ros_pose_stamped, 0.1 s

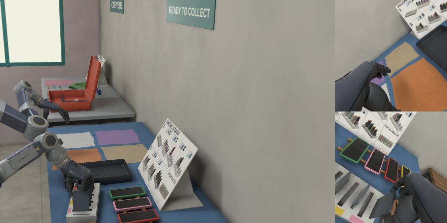R 560 -157 126, 0 -1 -100, 100 -4 0, 37, tips 15 11 124, 15 80 125, 6 45 63, -10 42 56, -22 41 51. L 399 450 202, 17 3 -99, -97 -16 -17, 96, tips 15 12 123, 21 -106 124, 4 -106 125, -13 -107 122, -28 -104 102. Base. Camera 658 -1443 820, 16 95 -28, 99 -16 4
right_pose: {position: {x: 0.5600, y: -0.1567, z: 0.1265}, orientation: {x: 0.720, y: 0.694, z: -0.002, w: 0.002}}
right_gripper: {position: 0.0366}
right_thumb: {thumb_x: 0.0149, thumb_y: 0.0109, thumb_z: 0.1245}
right_index: {index_x: 0.0152, index_y: 0.0802, index_z: 0.1255}
right_middle: {middle_x: 0.0063, middle_y: 0.0449, middle_z: 0.0627}
right_ring: {ring_x: -0.0104, ring_y: 0.0421, ring_z: 0.0560}
right_little: {little_x: -0.0217, little_y: 0.0410, little_z: 0.0511}
left_pose: {position: {x: 0.3994, y: 0.4499, z: 0.2021}, orientation: {x: -0.761, y: 0.643, z: -0.053, w: 0.065}}
left_gripper: {position: 0.0960}
left_thumb: {thumb_x: 0.0151, thumb_y: 0.0120, thumb_z: 0.1231}
left_index: {index_x: 0.0211, index_y: -0.1057, index_z: 0.1242}
left_middle: {middle_x: 0.0040, middle_y: -0.1062, middle_z: 0.1253}
left_ring: {ring_x: -0.0125, ring_y: -0.1069, ring_z: 0.1215}
left_little: {little_x: -0.0281, little_y: -0.1044, little_z: 0.1022}
base: {forward: 0.0000, left: 0.0000, turn_left: 0.000}

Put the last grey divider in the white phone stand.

right_pose: {position: {x: 0.5609, y: -0.1567, z: 0.1230}, orientation: {x: 0.720, y: 0.694, z: -0.002, w: 0.001}}
right_gripper: {position: 0.0211}
right_thumb: {thumb_x: 0.0160, thumb_y: 0.0294, thumb_z: 0.1225}
right_index: {index_x: 0.0168, index_y: 0.0617, index_z: 0.1226}
right_middle: {middle_x: 0.0064, middle_y: 0.0449, middle_z: 0.0627}
right_ring: {ring_x: -0.0101, ring_y: 0.0419, ring_z: 0.0562}
right_little: {little_x: -0.0210, little_y: 0.0405, little_z: 0.0518}
